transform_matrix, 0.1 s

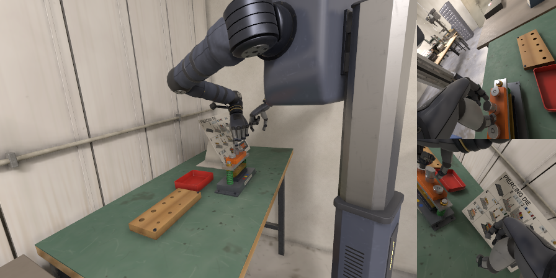R 431 -251 1013, -1 -4 -100, 76 65 -3, 25, tips 15 19 124, 15 75 125, 7 44 74, -10 41 66, -21 39 60. L 353 3 991, 0 0 -100, 79 -62 0, 19, tips 15 -23 125, 16 -71 126, 6 -43 74, -10 -41 65, -21 -38 58. Base. Camera -240 598 1206, 78 -59 -21, -62 -78 -8
right matrix: -0.652 0.758 -0.008 0.431 0.758 0.651 -0.037 -0.251 -0.023 -0.030 -0.999 1.013; gripper: 0.025; thumb: 0.015 0.019 0.124; index: 0.015 0.075 0.125; middle: 0.007 0.044 0.074; ring: -0.010 0.041 0.066; little: -0.021 0.039 0.060
left matrix: 0.619 0.786 0.000 0.353 0.786 -0.619 0.001 0.003 0.001 -0.001 -1.000 0.991; gripper: 0.019; thumb: 0.015 -0.023 0.125; index: 0.016 -0.071 0.126; middle: 0.006 -0.043 0.074; ring: -0.010 -0.041 0.065; little: -0.021 -0.038 0.058
base: 0.000 0.000 0.000

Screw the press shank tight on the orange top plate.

right matrix: -0.652 0.758 -0.008 0.431 0.758 0.651 -0.038 -0.251 -0.024 -0.031 -0.999 1.014; thumb: 0.015 0.019 0.125; ring: -0.010 0.040 0.065; little: -0.021 0.040 0.060
left matrix: 0.212 0.977 -0.001 0.353 0.977 -0.212 0.001 0.004 0.001 -0.001 -1.000 0.991; index: 0.015 -0.071 0.126; little: -0.021 -0.039 0.059
